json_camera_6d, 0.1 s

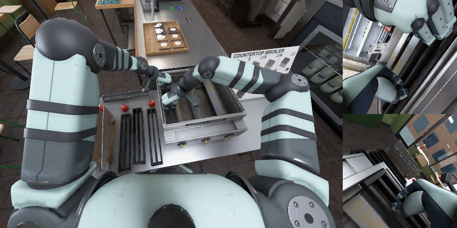R -8 -28 569, 2 45 89, -99 16 -6, 2, tips 13 28 105, 14 47 105, 5 38 53, -8 36 47. L -30 -144 633, 1 33 94, -98 17 -5, 2, tips 13 -28 104, 14 -47 104, 6 -38 53, -8 -36 47. Base. Head 0 60. Camera 1388, 0 -49 -87
{"right": {"position": [-0.008, -0.028, 0.569], "rotation": [0.168, 0.879, -0.446, -0.986, 0.158, -0.059], "gripper": 0.002, "thumb": [0.013, 0.028, 0.105], "index": [0.014, 0.047, 0.105], "middle": [0.005, 0.038, 0.053], "ring": [-0.008, 0.036, 0.047]}, "left": {"position": [-0.030, -0.144, 0.633], "rotation": [0.180, 0.928, -0.325, -0.984, 0.173, -0.052], "gripper": 0.002, "thumb": [0.013, -0.028, 0.104], "index": [0.014, -0.047, 0.104], "middle": [0.006, -0.038, 0.053], "ring": [-0.008, -0.036, 0.047]}, "base": [0.000, 0.000, 0.000], "head": [0.002, 1.051]}

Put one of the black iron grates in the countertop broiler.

{"right": {"position": [-0.008, -0.031, 0.564], "rotation": [0.168, 0.879, -0.446, -0.986, 0.158, -0.059], "gripper": 0.006, "thumb": [0.013, 0.025, 0.104], "index": [0.013, 0.051, 0.105], "middle": [0.005, 0.038, 0.053], "ring": [-0.008, 0.036, 0.047]}, "left": {"position": [-0.029, -0.146, 0.627], "rotation": [0.179, 0.928, -0.327, -0.984, 0.171, -0.052], "gripper": 0.004, "thumb": [0.013, -0.027, 0.104], "index": [0.014, -0.050, 0.105], "middle": [0.006, -0.038, 0.053], "ring": [-0.008, -0.035, 0.048]}, "base": [0.000, 0.000, 0.000], "head": [0.002, 1.050]}
